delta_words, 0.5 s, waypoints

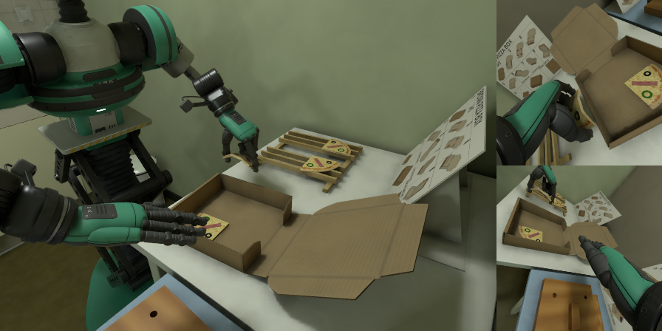R -180 363 352, 15 98 9, 87 -18 46, 28, tips 56 104 74, 26 140 101, 5 153 102, -17 143 101, -40 124 84. L -35 410 722, -1 100 0, -81 -1 58, 51, tips 15 -3 124, 15 -94 125, 7 -44 71, -10 -41 63, -22 -39 57. Base. Camera 1317, -2 50 86, 100 4 0

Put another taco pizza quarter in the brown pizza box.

R right 0 close 1t500500500i500503496m500500500r500503496l500501499 L left 47 down 32 near 68 ccw 1 close 24t500491501i501512501m500500497r500500496l501498497 B500500500
